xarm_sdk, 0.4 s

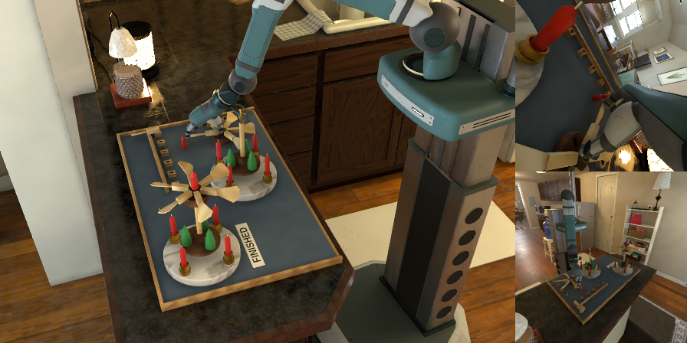R 528 -364 963, -8 -35 -93, 98 -20 -1, 57, tips 15 -2 125, 15 96 125, 6 45 63. Base. Camera 955 994 2008, -31 -70 -65, -91 41 -1
arm.set_servo_cartesian([528.0, -364.5, 962.6, -179.1, 21.2, 79.0])
arm.set_gripper_position(502)
arm.move_thumb(15.2, -1.6, 124.6)
arm.move_index(14.8, 95.7, 125.4)
arm.move_middle(6.1, 44.5, 62.8)
base.move(0.0, 0.0, 0.0)

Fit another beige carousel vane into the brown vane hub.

arm.set_servo_cartesian([528.8, -362.5, 966.9, -177.7, 20.6, 80.0])
arm.set_gripper_position(543)
arm.move_thumb(14.5, -4.7, 124.6)
arm.move_index(14.8, 98.6, 125.5)
arm.move_middle(6.1, 44.0, 67.3)
